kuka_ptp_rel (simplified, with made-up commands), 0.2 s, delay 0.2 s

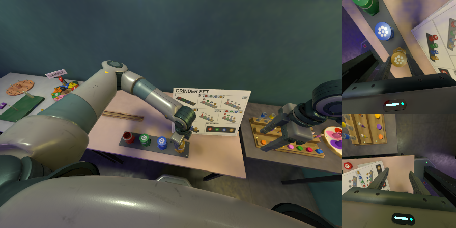R joints 93 75 -94 141 -91 88 -12, 383 -353 1051, 0 0 -100, -98 21 0, 74. L joints 78 14 -107 127 -112 82 5, 366 3 898, 0 1 -100, 93 -37 0, 54. Torso joints 803. Base. Head 10 55. Camera 126 9 1517, 56 10 -82, 17 -98 0

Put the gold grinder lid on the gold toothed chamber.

R: PTP_REL {A1 -0.01, A2 0.04, A3 0.00, A4 -0.03, A5 0.00, A6 -0.01, A7 -0.07}
L: PTP_REL {A1 -0.02, A2 -0.08, A3 0.00, A4 -0.02, A5 0.00, A6 0.03, A7 0.06}
L: GRIP(44.3)
